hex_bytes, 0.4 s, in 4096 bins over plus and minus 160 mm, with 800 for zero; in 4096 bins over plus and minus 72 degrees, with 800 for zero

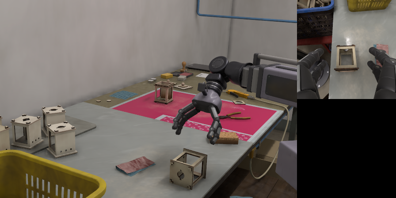R 156 429 1085, -40 70 -59, -82 0 57, 104, tips 18 -60 147, 18 60 147, -18 60 147, -18 -60 147. Camera 582, 1 29 96, 100 -3 0

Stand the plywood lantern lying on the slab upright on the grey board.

74B7FF8B38008047FF2BC800800800800800800800800800800800800
